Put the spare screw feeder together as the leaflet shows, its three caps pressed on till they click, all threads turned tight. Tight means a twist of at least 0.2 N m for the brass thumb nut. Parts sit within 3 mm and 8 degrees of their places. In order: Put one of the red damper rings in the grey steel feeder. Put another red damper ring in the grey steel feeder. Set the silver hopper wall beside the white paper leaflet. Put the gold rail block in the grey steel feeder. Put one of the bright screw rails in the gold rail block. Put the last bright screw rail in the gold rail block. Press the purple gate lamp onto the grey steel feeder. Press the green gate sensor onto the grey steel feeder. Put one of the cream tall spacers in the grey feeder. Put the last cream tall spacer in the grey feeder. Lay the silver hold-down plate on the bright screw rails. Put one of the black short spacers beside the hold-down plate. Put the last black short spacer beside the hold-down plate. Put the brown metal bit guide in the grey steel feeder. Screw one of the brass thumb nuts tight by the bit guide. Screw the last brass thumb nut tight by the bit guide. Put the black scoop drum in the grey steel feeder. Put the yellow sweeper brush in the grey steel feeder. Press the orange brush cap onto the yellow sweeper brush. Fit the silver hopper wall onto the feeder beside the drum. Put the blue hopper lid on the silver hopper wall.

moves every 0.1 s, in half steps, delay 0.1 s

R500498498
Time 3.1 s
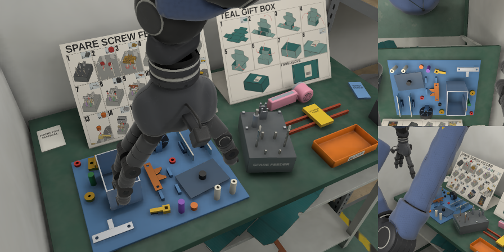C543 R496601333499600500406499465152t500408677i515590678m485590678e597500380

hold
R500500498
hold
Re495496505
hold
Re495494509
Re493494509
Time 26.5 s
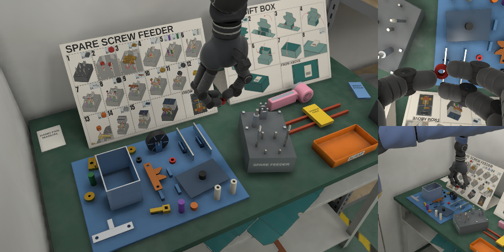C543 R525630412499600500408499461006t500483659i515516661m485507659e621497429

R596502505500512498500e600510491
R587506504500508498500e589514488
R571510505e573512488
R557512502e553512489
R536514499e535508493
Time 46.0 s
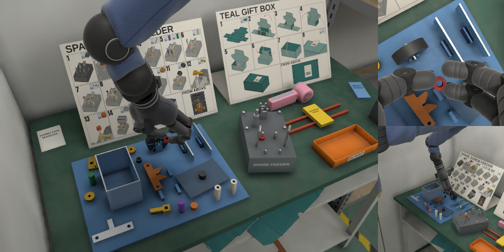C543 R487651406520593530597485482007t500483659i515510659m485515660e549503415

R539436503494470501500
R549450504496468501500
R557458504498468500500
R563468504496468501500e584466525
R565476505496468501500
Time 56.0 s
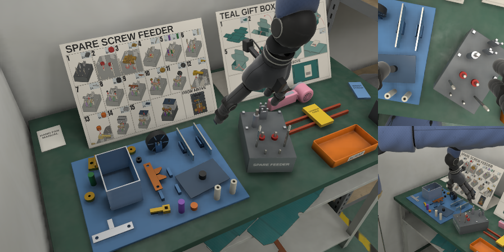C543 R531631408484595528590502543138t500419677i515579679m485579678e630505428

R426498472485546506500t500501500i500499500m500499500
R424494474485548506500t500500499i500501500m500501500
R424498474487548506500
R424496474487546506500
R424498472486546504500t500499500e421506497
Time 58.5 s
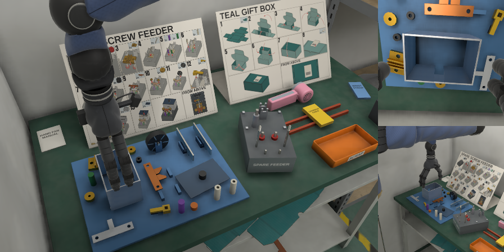C543 R455649383500600500541500409138t500419676i515579678m485579678e550523414

R506516503
R504524501500502500500
R502530498e491518493
R499530496
R499526496502500500500
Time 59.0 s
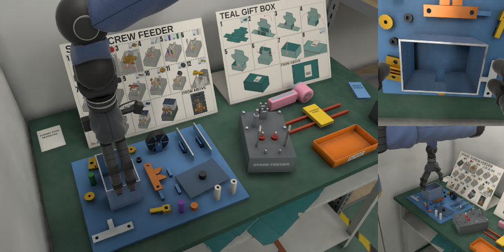C543 R455656384500600500540500408138t500419676i515579678m485579678e549526413

R502518498
R502510498
R500504498
hold
hold
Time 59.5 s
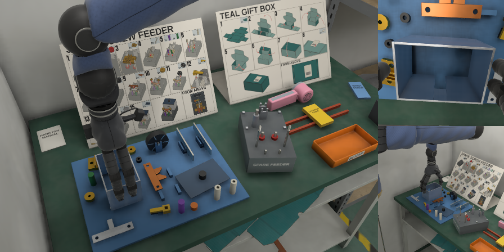C543 R456660384500600500540500408138t500419676i515579678m485579678e549529413

Rt500505500i500497500m500497500
Rt500513500i500489500m500489500
Ri500489500m500489500
Rt500501501i500501500m500501500
Rt500500502i500500501m500500501
Rt500507502i500495501m500494501
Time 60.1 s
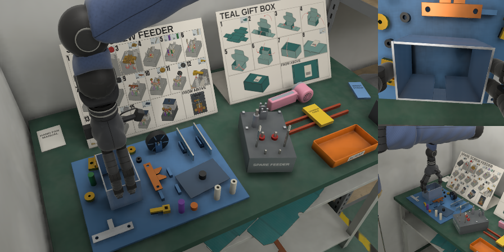C543 R455660384500600501540501408124t500427678i515574679m485573679e549529413

Rt500514501i500488501m500488501
hold
Rt500513500i500489501m500489501
Rm500489501
hold
R502494498
R502482498
R500468498
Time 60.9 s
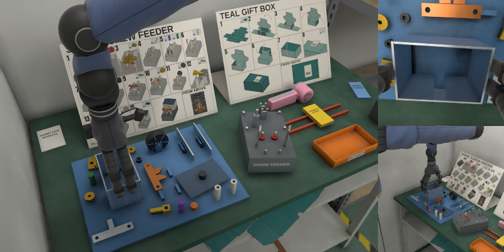C543 R456659384500600500540500408118t500430677i515570679m485570679e549528413

R497452496
R499438496
R504422497500498500500
R506410503500492500500e510448511
R516404512500480498500e518436514
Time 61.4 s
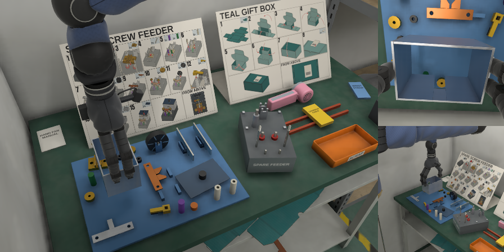C543 R456641384499600501543501410118t500430677i515570679m485570679e552517416

R527404523500470498500e531436518
R545414534500464498500e552440525
R561428546500462498500e568440527
R570448555498462498500e570428523
R575466561498462498500e573436520
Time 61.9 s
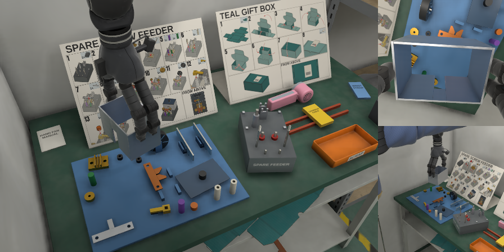C543 R470621395499600501570501429118t500430677i515570679m485570679e568498422

R577480564500460500500e579460520
R581492564500462498500
R581492564500462498500
R582496566500462500500
R581496564500462500500e582492511
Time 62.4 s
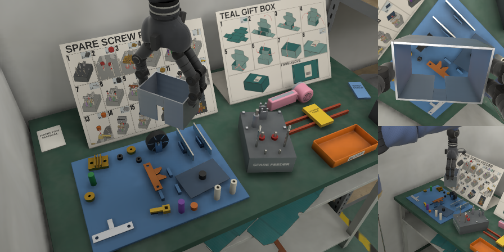C543 R492619414499600500592501460118t500430677i515570679m485570679e592492427

R581496564500462498500e578490508
R577494562500462500500
R579496562500462500500
R579494564502462500500
R582494566502462500500
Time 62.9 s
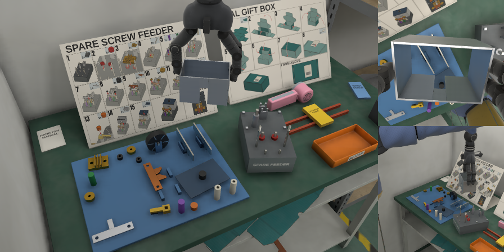C543 R515618433499600500600501497118t500430677i515570679m485570679e615489428

R581496564502462498500
R581498564500462498500
R577500564500468500500
R577504562502476500500
R574518559502486500500
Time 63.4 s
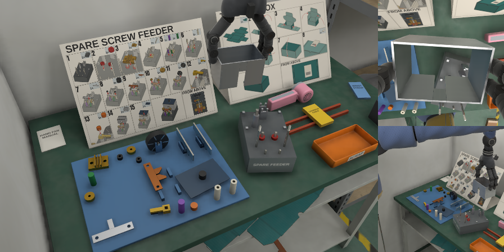C543 R537620452500600500596500529118t500430677i515570679m485570679e634490427

R565534550e534518495
R538558527
R509572507
R497568496e481544507
R497556494e489540506
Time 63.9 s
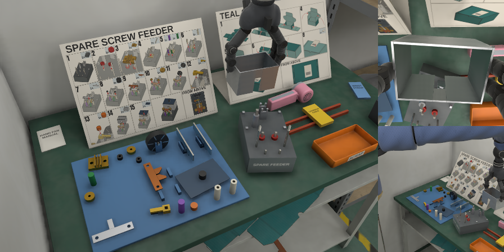C543 R546636460500600500595500531118t500430677i515570679m485570679e636498427

R501540494
R501524496
R501512496
hold
hold
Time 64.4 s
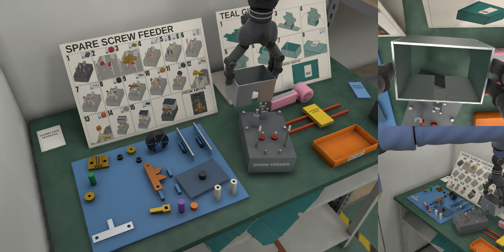C543 R546644459500600500595500531118t500430677i515570679m485570679e635502428

hold
R500506498
R500520498
R500530498
R499536496500498500500
R499540496
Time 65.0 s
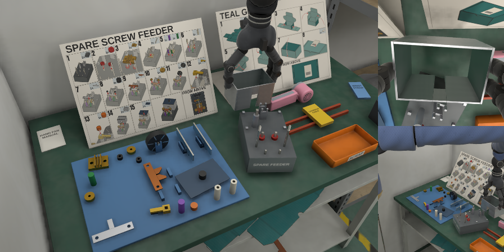C543 R546650460500600500595500531118t500430677i515570679m485570679e633506428

R499540496
R499534496
R500526498
R502518498
R501510496
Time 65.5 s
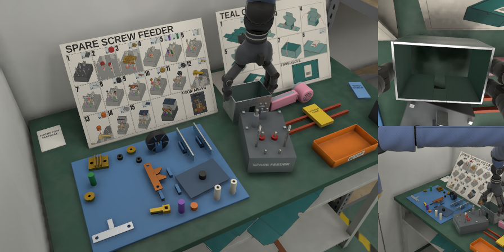C543 R546661460500600500595500532118t500430677i515570679m485570679e630511428

hold
hold
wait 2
R500496498t500507501i500495501m500495501
Rt500501500i500500501m500500501
Rt500498500i500502500m500502500
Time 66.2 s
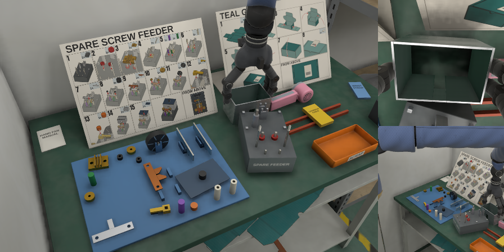C543 R546662460500600500595500532120t500429677i515571679m485571679e630512428

Rt500497500i500502500m500502500
hold
hold
R499490496t500498500
R499478496i500501499m500501499
R500462498e502480500
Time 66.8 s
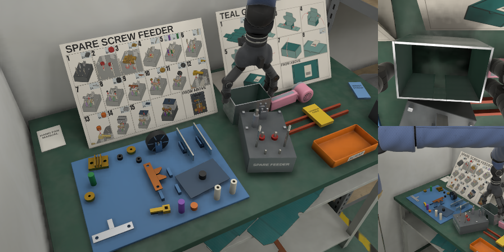C543 R546660459500600500595500532126t500425677i515573679m485573679e630511428

R502446498
R500430498m500501500
R499420496
R487416492500502498500
R465422480500506498500
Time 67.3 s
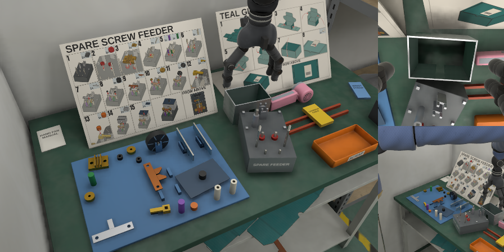C543 R545641459500600501595500531127t500424677i515574678m485574678e635502428

R439442468498514498500
R419468456498524498500e437492509
R409484452498534498500e422504508
R406490450498540498500e420510507
R410494450496542499500e420514505
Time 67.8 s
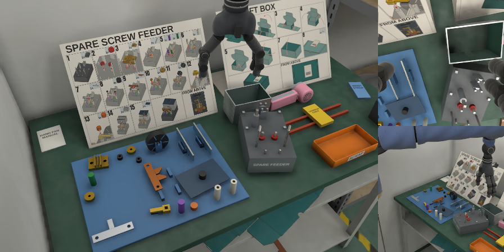C543 R524633448500600499600500505127t500424677i515574678m485574678e619499429

R408494450496542499500e413516502
R408498450498542498500
R406498450498542498500
R408498450498542498500
R406496450498542498500
